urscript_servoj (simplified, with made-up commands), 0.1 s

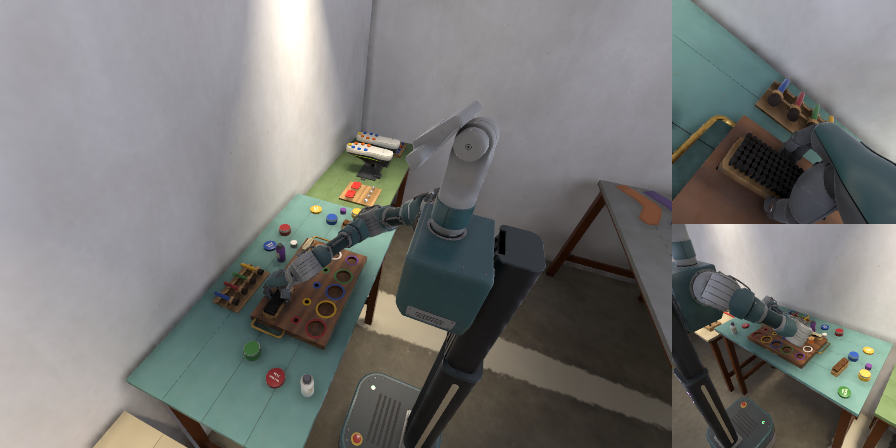R joints 43 28 -73 108 14 -82 73, 497 8 846, 0 1 -100, 100 0 0, 41, tips 15 18 124, 24 74 126, 6 74 125, -10 42 56, -22 42 51. Torso joints 753. Base. Camera 84 564 1754, 28 -71 -64, -92 -39 3
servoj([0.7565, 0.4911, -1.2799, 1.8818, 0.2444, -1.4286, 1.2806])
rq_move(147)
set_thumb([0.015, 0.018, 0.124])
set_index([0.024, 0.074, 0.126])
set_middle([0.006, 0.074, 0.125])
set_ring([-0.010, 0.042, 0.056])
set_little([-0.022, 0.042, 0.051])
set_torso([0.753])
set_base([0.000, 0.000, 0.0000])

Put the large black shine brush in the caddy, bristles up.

servoj([0.7566, 0.4954, -1.2800, 1.8827, 0.2486, -1.4204, 1.2735])
rq_move(142)
set_thumb([0.015, 0.017, 0.124])
set_index([0.024, 0.076, 0.126])
set_middle([0.006, 0.076, 0.125])
set_ring([-0.010, 0.042, 0.057])
set_little([-0.021, 0.041, 0.051])
set_base([0.000, 0.000, 0.0002])
